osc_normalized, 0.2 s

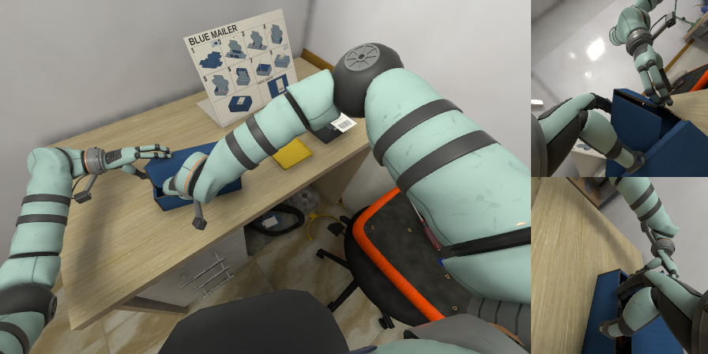R 450 110 90, 28 -13 -95, 41 91 0, 51, tips 12 7 104, 18 72 105, 4 70 105. L 538 179 112, 10 -64 -76, -11 75 -65, 81, tips 15 4 103, 16 -90 104, 4 -90 105. Base. Head -12 47. Camera 148 -14 572, 55 -14 -82, -20 -98 3

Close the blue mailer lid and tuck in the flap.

[0.019, 0.006, -0.004, 0.000, 0.000, 0.000, -0.31, 0.000, 0.000, 0.000, 0.000, 0.000, 0.000, -0.007, 0.002, 0.000, 0.000, 0.000, 0.000, 0.000, 0.000, 0.000, -1.00, 0.000, 0.000, 0.000, 0.006, 0.007, 0.000, 0.000, 0.000, 0.000, 0.000, 0.000, 0.000, 0.000, 0.000]
